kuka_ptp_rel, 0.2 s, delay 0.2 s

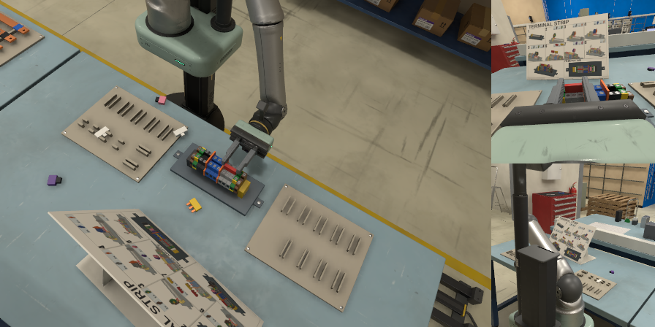R joints -78 55 -7 100 -102 77 -23, 418 498 99, 100 1 -1, 1 -100 0, 34. Torso joints 478. Base. Camera 811 676 840, -48 -18 -86, -52 85 12

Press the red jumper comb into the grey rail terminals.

PTP_REL {A1 0.01, A2 0.04, A3 0.00, A4 -0.05, A5 0.00, A6 -0.02, A7 -0.02}
GRIP(47.3)
